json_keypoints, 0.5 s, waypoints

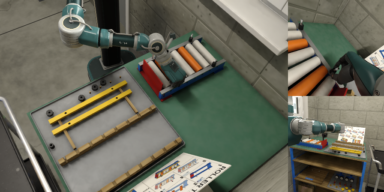R 623 73 82, 4 3 -100, 86 51 5, 5, tips 16 32 124, 16 59 126, 7 45 62, -10 43 56, -22 42 51. Base. Camera 1122 -354 1013, -45 25 -86, 40 91 5
{"arm": {"points": [618.0, 70.0, 201.6, 612.1, 66.6, 81.1, 633.6, 79.5, 82.3], "thumb": [16.5, 32.3, 124.2], "index": [16.1, 59.3, 125.8], "middle": [6.8, 45.4, 62.5], "ring": [-10.3, 42.8, 55.6], "little": [-22.1, 42.1, 50.6]}, "base": [0.0, 0.0, 0.000]}

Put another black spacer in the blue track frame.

{"arm": {"points": [618.0, 69.8, 201.3, 609.6, 64.9, 80.7, 636.3, 81.0, 82.2], "thumb": [16.3, 26.6, 124.4], "index": [16.0, 65.3, 125.8], "middle": [6.8, 44.6, 62.9], "ring": [-10.6, 42.3, 56.2], "little": [-21.7, 42.1, 50.6]}, "base": [0.3, -0.5, 0.000]}
